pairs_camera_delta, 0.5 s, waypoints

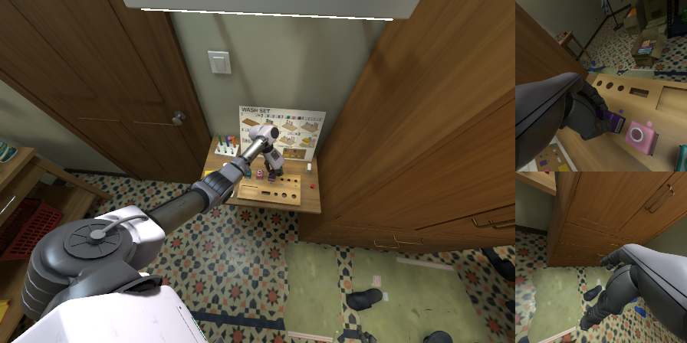R 310 581 556, 0 50 87, 71 -61 35, 96, tips 15 -12 123, 26 105 124, 5 106 125, -16 106 122, -40 102 103. L 74 5 873, -1 50 86, -73 -59 34, 19, tips 17 -28 123, 21 -58 124, 5 -68 125, -12 -43 55, -28 -40 51. Base. Head 45 60. Camera 856, 0 -50 -87

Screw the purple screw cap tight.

R: position x=+0 y=+0 z=+0 thumb thumb_x=+0 thumb_y=+0 thumb_z=+0 index index_x=+0 index_y=+0 index_z=+0 ring ring_x=+0 ring_y=+0 ring_z=+0 | L: position x=+2 y=+1 z=-1 rotation rx=+0.6 ry=-22.7 rz=-39.3 grip=+17 thumb thumb_x=-1 thumb_y=+6 thumb_z=+1 index index_x=+1 index_y=-14 index_z=+1 middle middle_x=+0 middle_y=-5 middle_z=+1 ring ring_x=+0 ring_y=+2 ring_z=+9 little little_x=+0 little_y=+2 little_z=+8 | base forward=+0 left=+0 turn_left=+0.0
